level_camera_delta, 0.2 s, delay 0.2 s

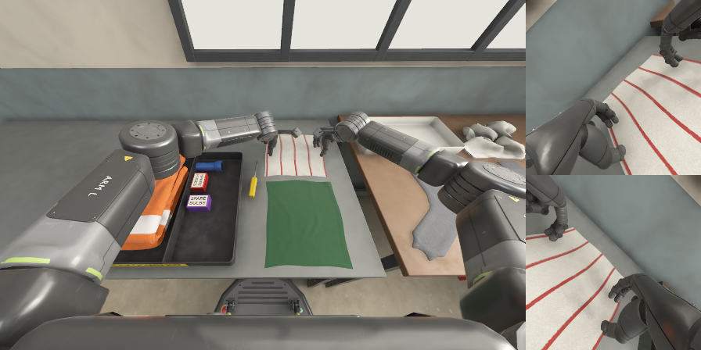R 241 534 538, -1 100 0, -17 0 99, 40, tips 15 19 124, 24 74 125, 6 75 125, -10 40 67, -21 39 60. L 36 532 539, 0 100 0, -17 0 -98, 40, tips 15 -20 124, 24 -74 125, 6 -74 125, -10 -40 66, -22 -39 60. Base. Head 0 50. Camera 562, 0 80 60, 100 0 0

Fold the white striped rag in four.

R499503500500500500499t500500500i500500500m500499500r500500500l499500500 L500502500500500500501t500500500i500501500m500500500r499500500l501500499 B500500500
